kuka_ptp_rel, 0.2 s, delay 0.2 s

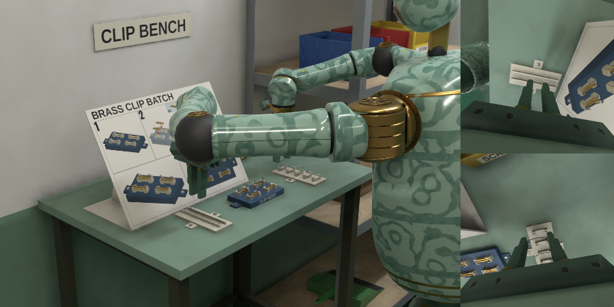R joints 103 22 -109 72 -108 88 -159, 593 -147 53, 0 0 -100, 2 -100 0, 39. L joints 96 47 -91 96 119 -104 -8, 532 252 83, 1 0 -100, 100 1 1, 18. Torso joints 270. Base. Camera -453 1203 661, 64 -69 -33, -73 -68 0

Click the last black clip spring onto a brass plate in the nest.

R: PTP_REL {A1 -0.52, A2 -3.03, A3 2.11, A4 3.37, A5 -2.27, A6 1.20, A7 6.41}
R: GRIP(30.2)
L: PTP_REL {A1 0.14, A2 0.01, A3 -0.01, A4 0.11, A5 0.10, A6 -0.11, A7 0.15}
